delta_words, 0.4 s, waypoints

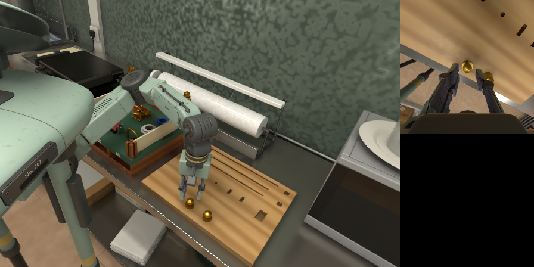R 39 621 534, 0 100 0, 99 0 -13, 36. Base. Camera 704, 6 59 80, 99 -11 0

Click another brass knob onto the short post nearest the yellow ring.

R down 21 away 1 B500500500
